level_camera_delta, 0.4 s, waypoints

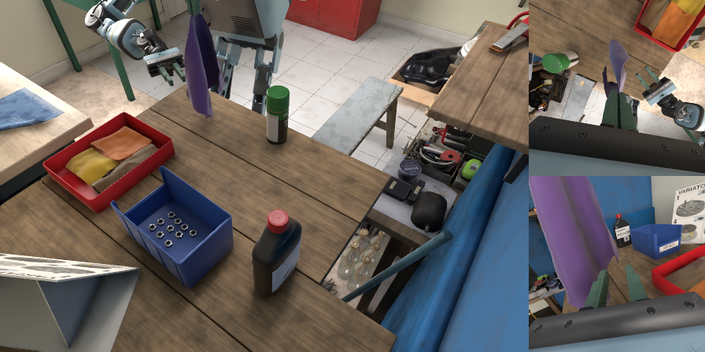R -266 596 906, 52 7 -85, -86 1 -52, 28. L -174 376 871, 0 100 0, -91 0 41, 2. Base. Camera 750, -1 75 66, 100 1 0

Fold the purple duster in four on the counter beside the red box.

R510505480502499501500 L500500500500499500499 B500500500
